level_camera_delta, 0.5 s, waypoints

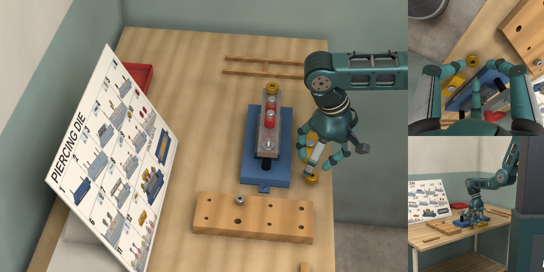R 243 995 1058, -25 97 -3, -97 -25 -7, 46, tips 0 -31 152, 27 16 152, -27 16 152. Base. Camera 1849, 0 66 76, 100 0 0

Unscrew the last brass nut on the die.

R494437519472604515501t500500500i501500500m500500500 B500500500
